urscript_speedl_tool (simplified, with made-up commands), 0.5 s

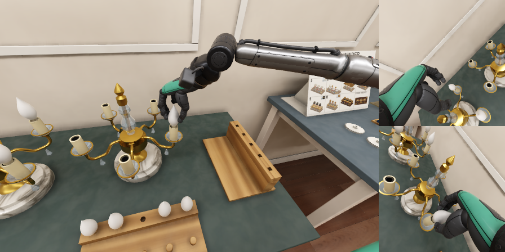R -36 271 361, -3 100 0, -86 -3 50, 28, tips 14 26 124, 25 67 125, 6 70 126, -10 43 56, -22 42 51. L -428 64 281, 1 100 -1, 1 -1 -100, 44, tips 15 -18 125, 23 -76 126, 7 -76 125, -10 -40 66, -22 -39 59. Base. Head -14 32. Camera 518, 2 65 76, 100 -4 0

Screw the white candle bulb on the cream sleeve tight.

right: speedl(in_tool([0.001, 0.001, -0.010, 0.00, 0.00, -0.07]), a=5)
right: rq_move(142)
right: set_thumb([0.001, -0.019, 0.000])
right: set_index([-0.001, 0.020, 0.001])
right: set_middle([0.000, 0.017, -0.002])
right: set_ring([0.000, -0.005, 0.007])
right: set_little([-0.001, 0.000, 0.004])
left: speedl(in_tool([0.121, 0.065, 0.171, -0.01, -0.02, 1.04]), a=5)
left: rq_move(126)
left: set_thumb([0.000, 0.000, 0.000])
left: set_index([0.000, 0.000, 0.000])
left: set_middle([0.000, 0.000, 0.000])
left: set_ring([0.000, 0.000, 0.000])
left: set_little([0.000, 0.000, 0.000])
set_base([0.000, 0.000, 0.000])
set_head([0.00, 0.00])
